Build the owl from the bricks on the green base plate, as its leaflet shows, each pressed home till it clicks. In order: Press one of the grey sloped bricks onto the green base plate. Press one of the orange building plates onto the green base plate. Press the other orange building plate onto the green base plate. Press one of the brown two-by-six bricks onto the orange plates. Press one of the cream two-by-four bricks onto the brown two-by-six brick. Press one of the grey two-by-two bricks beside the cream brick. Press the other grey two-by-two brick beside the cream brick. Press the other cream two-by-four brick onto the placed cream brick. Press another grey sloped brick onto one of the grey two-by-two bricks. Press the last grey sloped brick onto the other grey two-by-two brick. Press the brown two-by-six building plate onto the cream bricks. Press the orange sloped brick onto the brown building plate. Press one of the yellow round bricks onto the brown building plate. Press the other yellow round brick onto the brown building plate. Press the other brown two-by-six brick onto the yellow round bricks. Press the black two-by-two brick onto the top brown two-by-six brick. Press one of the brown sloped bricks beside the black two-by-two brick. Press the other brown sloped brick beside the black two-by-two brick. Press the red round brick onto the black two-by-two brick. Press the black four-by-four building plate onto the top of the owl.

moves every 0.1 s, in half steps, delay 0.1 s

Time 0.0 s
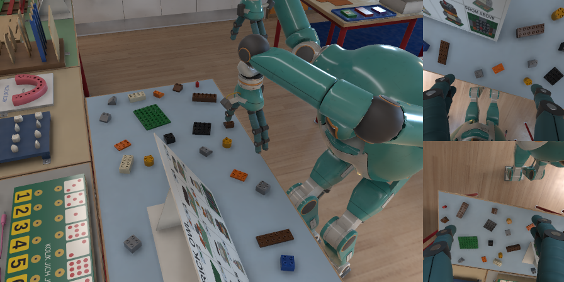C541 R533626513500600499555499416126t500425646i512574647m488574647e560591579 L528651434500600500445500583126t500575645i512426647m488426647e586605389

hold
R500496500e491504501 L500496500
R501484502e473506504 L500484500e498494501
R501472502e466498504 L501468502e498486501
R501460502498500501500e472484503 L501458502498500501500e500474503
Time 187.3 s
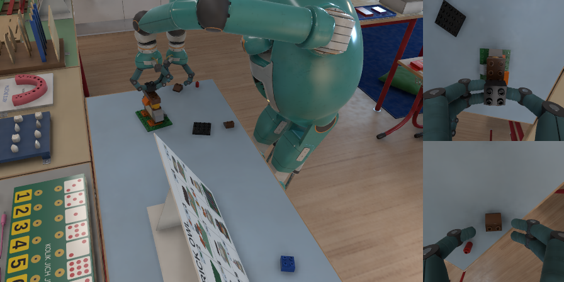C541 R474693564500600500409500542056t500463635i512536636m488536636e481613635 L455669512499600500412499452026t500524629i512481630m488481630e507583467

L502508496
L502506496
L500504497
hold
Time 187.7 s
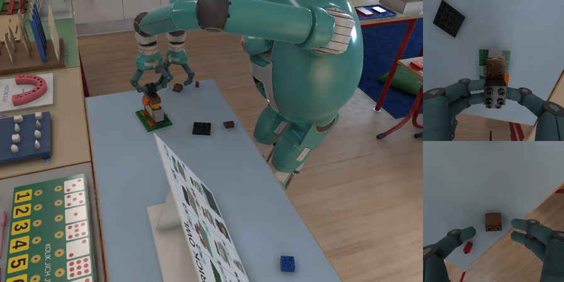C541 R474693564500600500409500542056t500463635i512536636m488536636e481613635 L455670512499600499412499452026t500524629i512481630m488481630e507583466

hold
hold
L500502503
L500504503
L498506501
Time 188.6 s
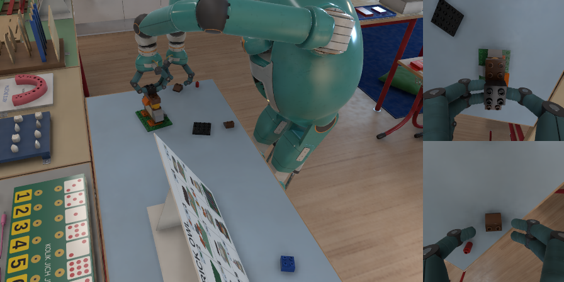C541 R474693564500600500409500542056t500463635i512536636m488536636e481613635 L454672512499600499413499452026t500524629i512481630m488481630e507584467

L501518502
L503522500
L504526499
L504522499503502493500
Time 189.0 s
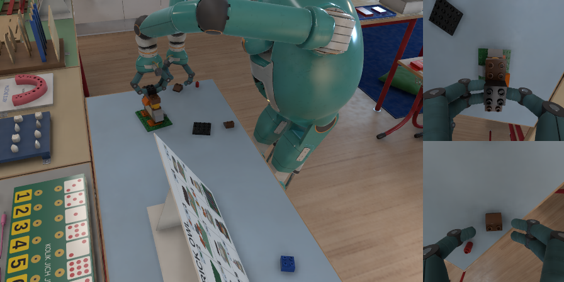C541 R474693564500600500409500542056t500463635i512536636m488536636e481613635 L454673512498600499413498452026t500524628i512481630m488481630e507585467

L503522498504502488500
L503520498503500490500
hold
hold
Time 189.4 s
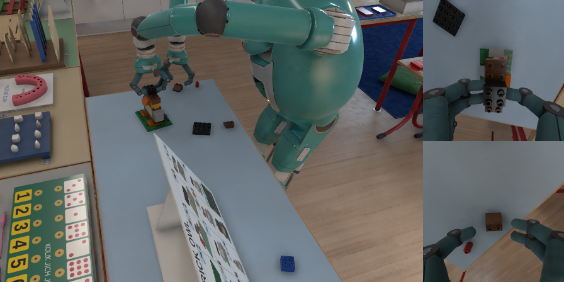C541 R474694564500600500409500542056t500463635i512536636m488536636e481613635 L454673512502600501412503452026t500524628i512481629m488481629e506587467

R497504500t500506495i500495495m500495495 L502510499497500502500t500492497i500508498m500508498
R497510500500498500500 L502504499495500506500t500500499i500501500m500501500
R500520500i500495496 L502502499496500505500t500501499i500499500m500499500
R500526500i500496498m500496498 Lt500502500i500497500m500497500
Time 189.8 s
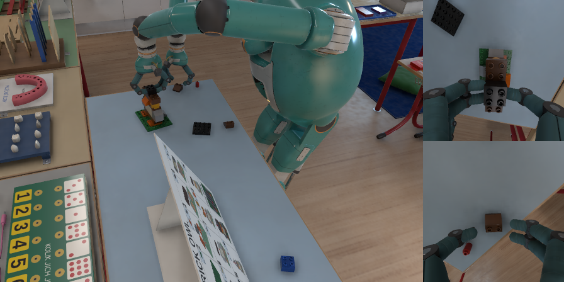C541 R474695564500600500409500541046t500468631i512531632m488531631e481614635 L455673512499600499412499452028t500526628i512481630m488481630e506585467

R500530500i500495499m500495499 Lt500503500i500496500m500496500
R500530500i500495500m500495500 L500498500t500507501i500490500m500490500
R500522500t500502500i500495500m500495500 L500490500t500512507i500485506m500485506
R500512500t500505500i500495500m500495500 L502480499t500508506i500488506
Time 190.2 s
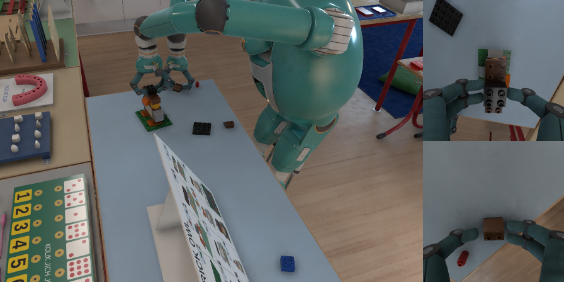C541 R474702564500600500409500541041t500469629i512526631m488526630e481618634 L455673512499600499413499452039t500530628i512474630m488474630e507585467

Rt500506500i500495500m500495500 L507470495m500492505
R500502500t500505500i500495500m500495500 L515466490
Rt500504500i500495500m500495500 L529476479500498500500
Rt500499500i500495500m500495500 L546490467500496500500
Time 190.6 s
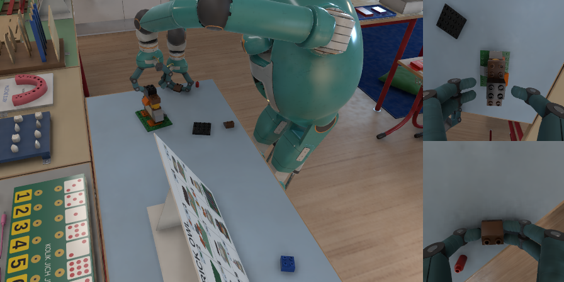C541 R474702564500600500409500541030t500474630i512521631m488521630e481618634 L457666511499600499413498451055t500537634i512465636m488464636e509579463

Rt500502499i500498499m500498499 L562496456502494499500
R499500498500498500500t500509495i500493496m500494496 L571500452500494497500
R494492492500496500500t500516492i500489494m500490494 L566510455500494497500e528472450
R487482482500492500500t500517492i500488494m500488494 L553520464502494499500e520484463
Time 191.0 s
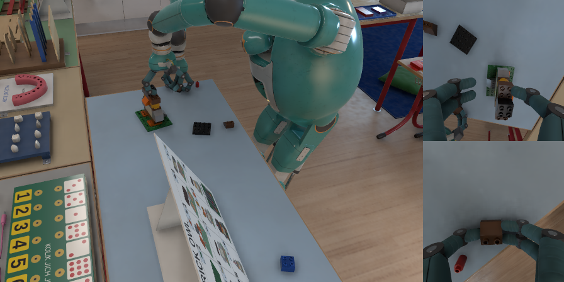C541 R474702563500600500408500540027t500475629i512519630m488519630e481618633 L471666501499600499415499448055t500537634i512465636m488464636e515572450

R473466463502482499500t500517492i500486494m500486494e477482467 L536536474e508504477
R461448445502474499500t500517492 L520546486e497518492
R445426426500468500500 L507540493
R436416413499462498500 L503530498
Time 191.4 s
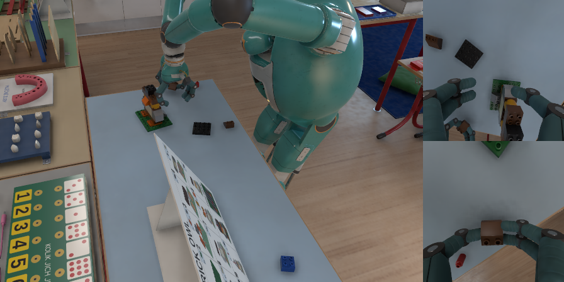C541 R467693554500600500403500526026t500476629i512519630m488519630e474613623 L477674496499600500416500446055t500537634i512465636m488464636e515574447

R431408407500456500500 L500514500
R430408402500456500500
R432418404500456500500
R433432410500458500500
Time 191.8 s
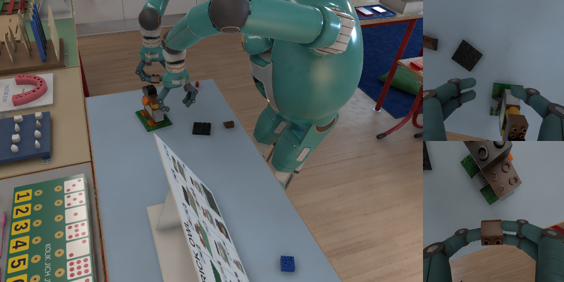C541 R451673533500600500400500494026t500476629i512519630m488519630e468606602 L478676496500600500416500446055t500537634i512465636m488464636e515575448

R443450423500464500500
R455466436500472500500
R467482457500480500500
R480494475498488501500
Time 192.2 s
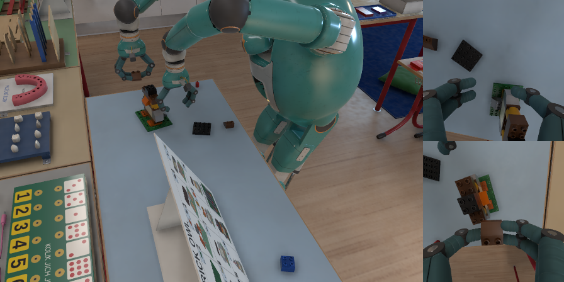C541 R439663517501600501405501469026t500476629i512519630m488519630e467603585 L478676496500600500416500446055t500537634i512465636m488464636e515575448

R490500490
hold
hold
hold
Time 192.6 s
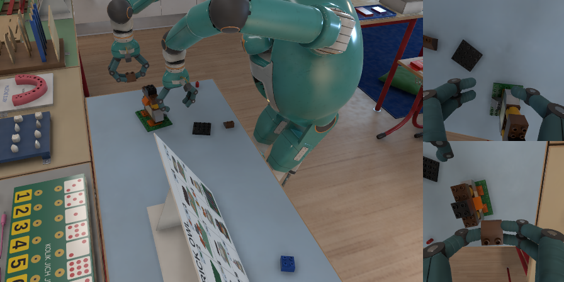C541 R437663515500600500406500466026t500476629i512519630m488519630e467603583 L478676496500600500416500446055t500537634i512465636m488464636e515575448

hold
hold
B497496504
B491488512
B485480520
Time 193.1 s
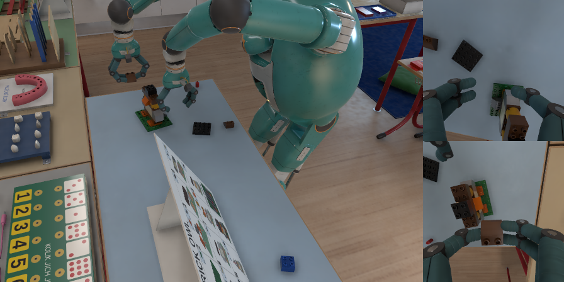C541 R438663515500600500407501464026t500476629i512519630m488519630e467603584 L479677496500600500417500445055t500537634i512465636m488464636e517575449

B481473525
B479470528
B479470529
B480472527
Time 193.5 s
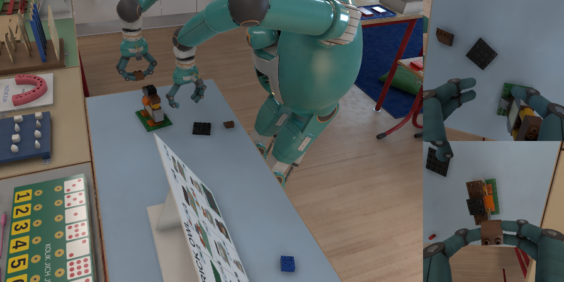C541 R445663519500600500410500457026t500476629i512519630m488519630e468603590 L487676504499600500422500438055t500537634i512465636m488464636e529575459

B483476523
B488483517
B494492509
hold
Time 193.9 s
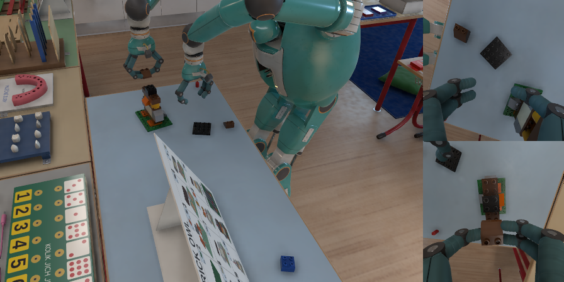C541 R449662521500600500412500452026t500476629i512519630m488519630e468603593 L492676509499600500425499434055t500537634i512465636m488464636e536575466

hold
hold
hold
hold
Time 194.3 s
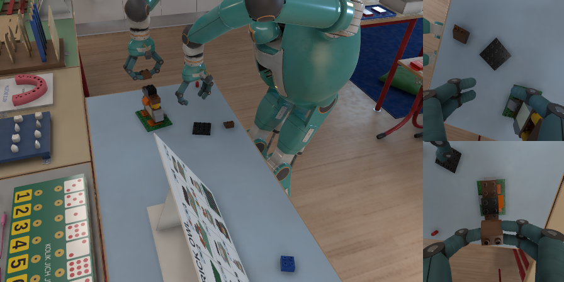C541 R449663520500600500412500452026t500476629i512519630m488519630e468603593 L492676508500600500425500434055t500537634i512465636m488464636e536575465

hold
hold
R500512500
R501526502
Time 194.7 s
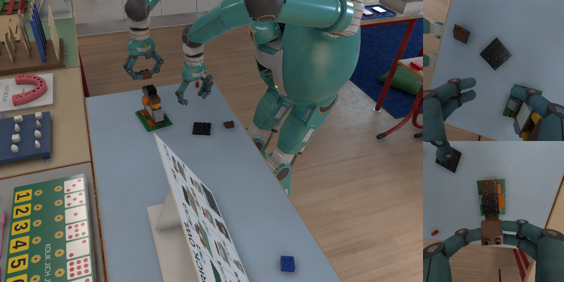C541 R449664520500600500412500452026t500476629i512519630m488519630e468604593 L492676508500600500425500434055t500537634i512465636m488464636e536575465

R501538502500500503500
R502540499
R502530499
R500516500
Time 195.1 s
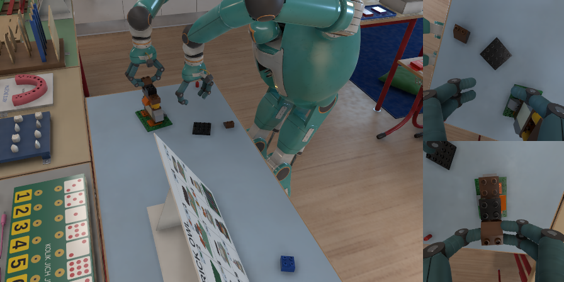C541 R449671521499600500412499452026t500476629i512519630m488519630e468608593 L492677508500600500425500434055t500537634i512465636m488464636e536575465

hold
R500502500
hold
hold
R500500497500498500500
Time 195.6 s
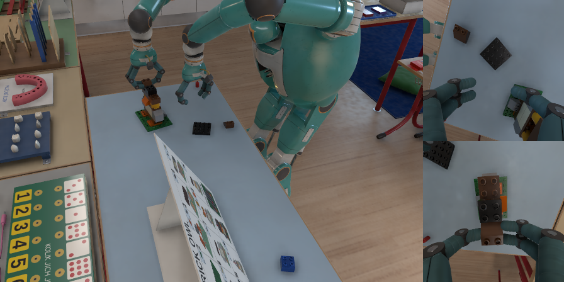C541 R449672521499600500412499452026t500476629i512519630m488519630e468608593 L492676508500600500425500434055t500537634i512465636m488464636e536575466

R500502497
R500504497
R502504499502500499500
R502504499
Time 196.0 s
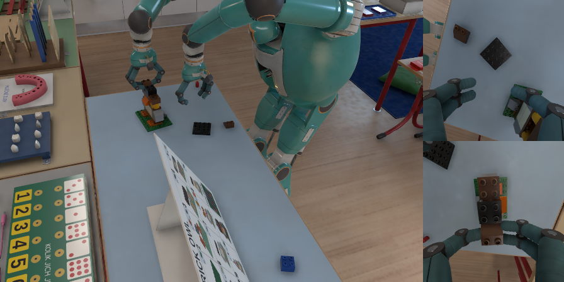C541 R449673520499600500413500451026t500476629i512519630m488519630e469609592 L492676508500600500425500434055t500537634i512465636m488464636e536575465

R502506499
R502514499
R501520502
R501526502
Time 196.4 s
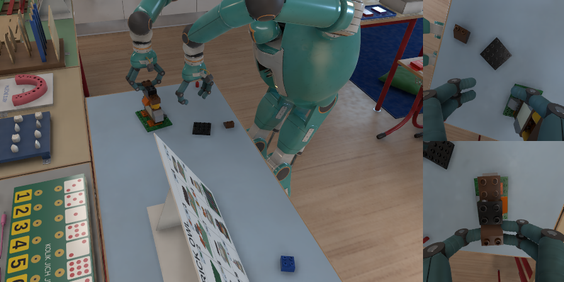C541 R450674520499600500413499451026t500476629i512519630m488519630e469609592 L492676508500600500425500434055t500537634i512465636m488464636e536575466

R502526503500500500500
R502526503496500505500
R502524503496500508500
R502524503497500507500
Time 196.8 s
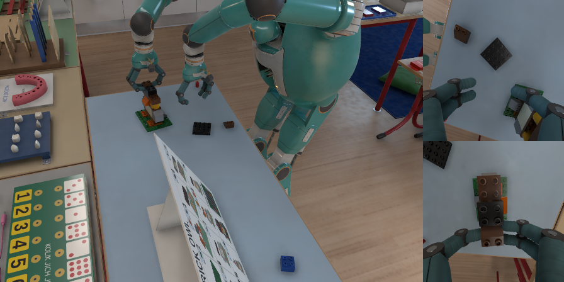C541 R450675520496600497413495451026t500476628i512519630m488519629e468610594 L492677508500600500425500434055t500537634i512465636m488464636e536575466

hold
hold
R500512503505500494500t500513495i500489496m500489496 L508498497500504500500
R498502501507500490500t500504499i500496499m500496499 L522498497500510500500
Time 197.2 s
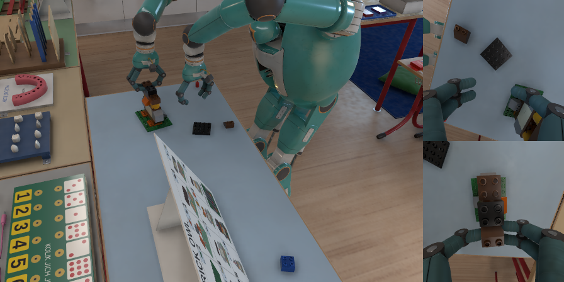C541 R450675520496600498413496451026t500476628i512519629m488519629e468610594 L493677508500600500424500435055t500537634i512465636m488464636e536575465

R498502501505500494500t500499499i500501500m500501500 L543502494500516500500
Rt500498499i500502500m500502500 L565506491500524500500
R501502502t500497499i500504500m500504500 L586516490500532500500
R500498500t500496500i500504500m500504500 L595528489500538500500
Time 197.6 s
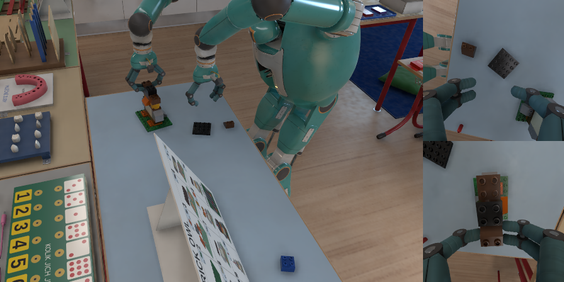C541 R449675520499600500413499451031t500473628i512521630m488521629e469610592 L507678506499600500414500450055t500537634i512465636m488464636e541572460

R500490500t500493502i500510501m500510501 L588542489500534500500
R501478502t500497501i500508501m500508501 L573550492500528500500
R505462507499496498500e496474508 L549548497500518500500e492524499
R510450515502492499500t500501500 L528542497499510498500
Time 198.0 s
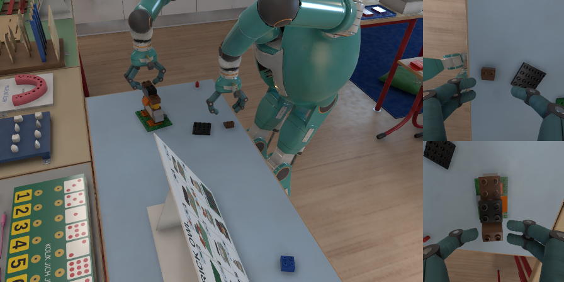C541 R450670521499600500413499450044t500468629i512529630m488529630e468607593 L522688504499600500405499469055t500537634i512465636m488464636e542575457

R524454530500486500500 L513530498
R540470545500480500500 L504518499
R552484563500472500500 L500508500500500500500
R565496577502464499500
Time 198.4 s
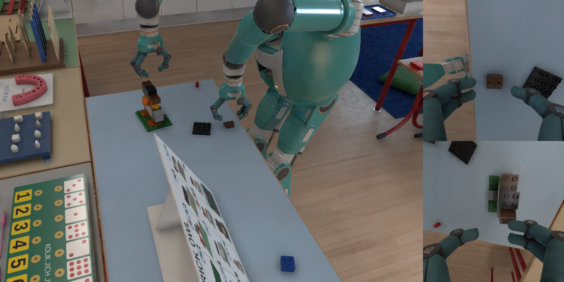C541 R458662530499600500422499437044t500469629i512530630m488530630e466603605 L524693504500600500404500471055t500537634i512465636m488464636e541579457

R572502584502460499500
R574504587502458499500e502490585
R575510589502458499500e508490583
R575522589502460499500e511498578
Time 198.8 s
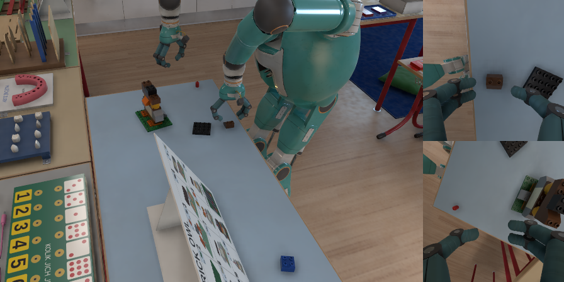C541 R475663549499600500445499416044t500469629i512530630m488530630e467601623 L524693504500600500404500471055t500537634i512465636m488464636e541579457

R572540584502460499500
R569562579500462497500
R555580567500468497500
R543592550502476499500
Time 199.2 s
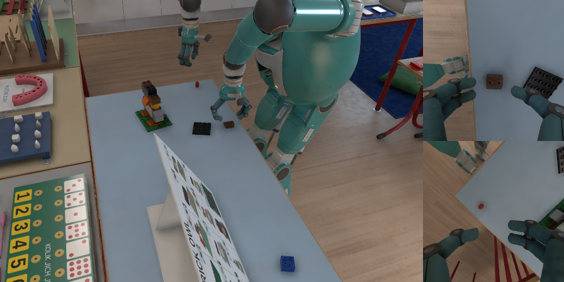C541 R490675566500600499471499404044t500469629i512530630m488530630e470606638 L524693504500600500404499471055t500537634i512465636m488464636e541579457

R529586534502484499500
R516570518500490500500
R507550507
R501530502
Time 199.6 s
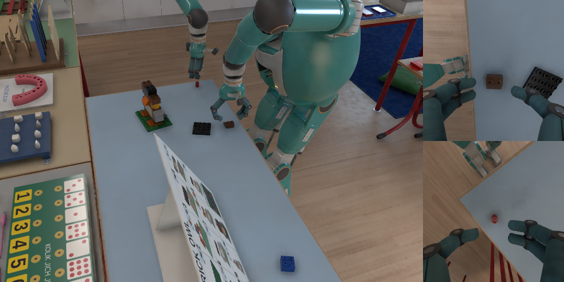C541 R494691571500600500479500402044t500469629i512530630m488530630e472615640 L524693504500600500404500471055t500537634i512465636m488464636e541579457

R500514500
hold
hold
hold
L499504498t500494496i500505495m500505495
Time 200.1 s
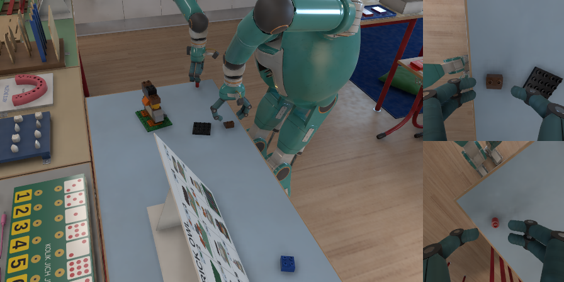C541 R494693571500600500479500402044t500469629i512530630m488530630e472616640 L524693504500600500404499471055t500537634i512465636m488464636e541579457

L497510500
L497520500t500495496m500505496
L497528500t500499498i500503498m500504498
L499530498i500505499m500504499
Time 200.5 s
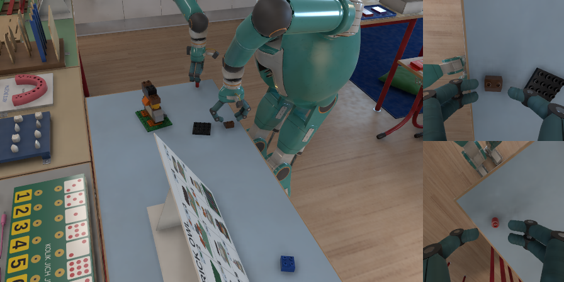C541 R494693571500600500479500402044t500469629i512530630m488530630e472616640 L524697504500600500404500471044t500531630i512470631m488470631e540582457

L500528500i500505500m500505500e491522504
L500520500t500498500i500505500m500505500e493514505
L500512500t500493500i500505500m500505500e497508502
L500506500t500494500i500505500m500505500
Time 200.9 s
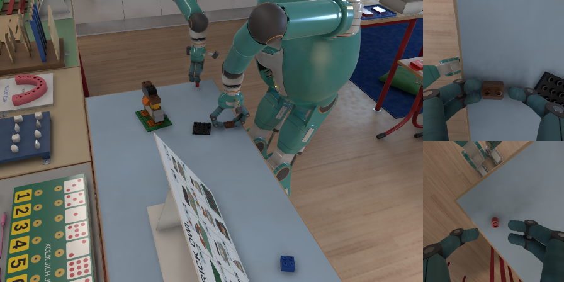C541 R494692571500600500479500402044t500469629i512530630m488530630e472616640 L523701504500600500404500471037t500529629i512476630m488475631e538586458

Lt500495500i500505500m500505500
Lt500497500i500505500m500505500
Lt500502500i500505500m500505500
Lt500498499i500502499m500502499
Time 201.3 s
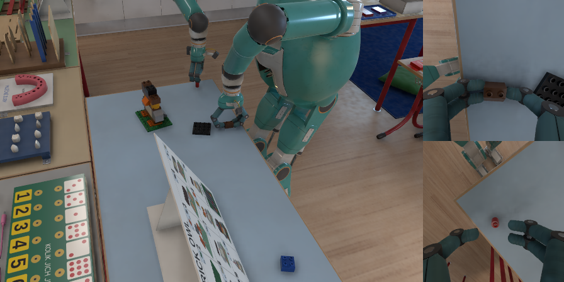C541 R494693571500600500479500402044t500469629i512530630m488530630e472616640 L524702504500600500404500471029t500526630i512480631m488480631e538586458

L497498500t500491495i500506496m500507496
L488492501500498500500t500484492i500510494m500510494
L476482500t500484492i500512494m500512494
L451466500500496500500t500483492i500514494m500514494
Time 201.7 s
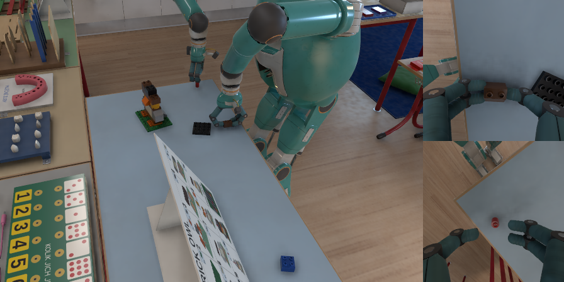C541 R494693571500600500479500402044t500469629i512530630m488530630e472616640 L521700504500600500405500470026t500524628i512481629m488481630e538585458

L427450501500492500500
L405432501500490500500
L388420501500490500500
L376414502500490500500
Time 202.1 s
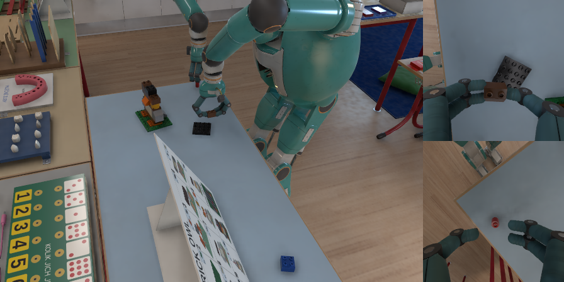C541 R494693571500600500479500402044t500469629i512530630m488530630e472616640 L501685504499600500407499464026t500524629i512481630m488481630e538578461

L376416502500488500500
L376426502501488502500
L381440502501488502500
L397460500500490500500
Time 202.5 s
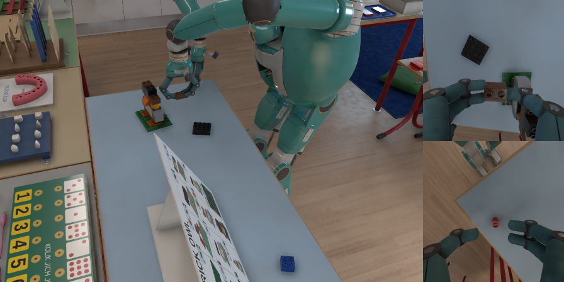C541 R494693571500600500479500402044t500469629i512530630m488530630e472616640 L474669505500600500410500456026t500524629i512481630m488481630e532579469

L416476499498492501500
L441490500500494503500
L466498500500496503500
L484500499
